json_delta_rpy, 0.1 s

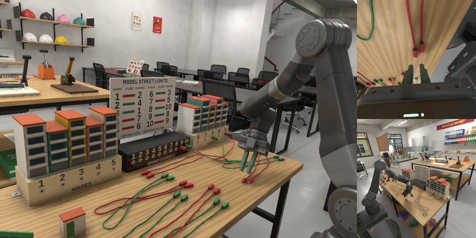R 438 -148 58, -6 50 -87, -99 -13 0, 17. Base. Camera 50 663 466, 66 -71 -26, -71 -70 8

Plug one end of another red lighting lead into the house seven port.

{"arm": {"position": {"x": -0.1, "y": 2.9, "z": -12.4}, "rotation": {"roll": -0.1, "pitch": 0.0, "yaw": 0.4}}}
